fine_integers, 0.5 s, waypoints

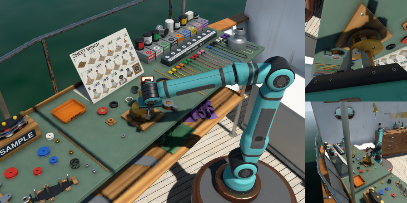R 441 360 91, 46 -25 -85, 46 89 -1, 28. Base. Camera -597 1037 1168, 64 -43 -64, -56 -83 0
44088,35959,9088,6155,25242,-1842,2762,0,0,0

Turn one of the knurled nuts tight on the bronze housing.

43976,35794,9088,-5007,25403,1399,2762,-2,-4,1
